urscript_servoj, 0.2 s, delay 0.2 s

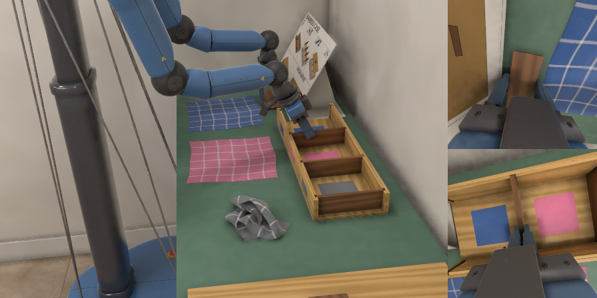R joints -20 10 77 -10 -62 22, 567 -74 61, 44 0 -90, 1 -100 0, 9. L joints 12 14 67 0 -81 -102, 501 305 16, 0 0 -100, -100 0 0, 54. Torso joints 805. Base. Camera 257 -1545 825, 3 88 -47, 100 -7 -7
servoj([-0.3469, 0.1708, 1.3395, -0.1674, -1.0791, 0.3864]) # right
rq_move(230) # right
servoj([0.2091, 0.2416, 1.1716, 0.0010, -1.4125, -1.7755]) # left
rq_move(107) # left
set_torso([0.805])
set_base([0.000, 0.000, 0.0000])

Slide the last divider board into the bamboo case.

servoj([-0.3469, 0.1720, 1.3338, -0.1679, -1.0743, 0.3873]) # right
rq_move(184) # right
servoj([0.2089, 0.2436, 1.1678, 0.0007, -1.4121, -1.7752]) # left
rq_move(138) # left
set_base([0.000, 0.000, 0.0003])
